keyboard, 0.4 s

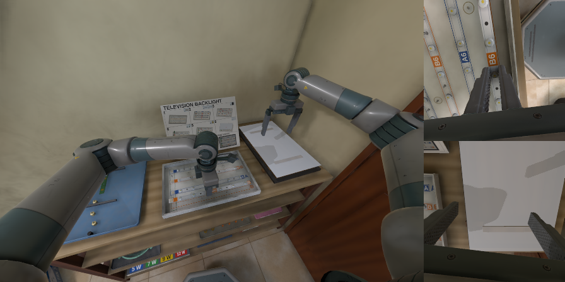R 326 436 570, 0 100 0, 99 0 14, 128. L -16 550 311, 0 100 -1, 24 -1 -97, 16. Base. Camera 610, 0 66 75, 100 0 0

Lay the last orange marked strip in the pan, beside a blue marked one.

L> d2 f6 x7
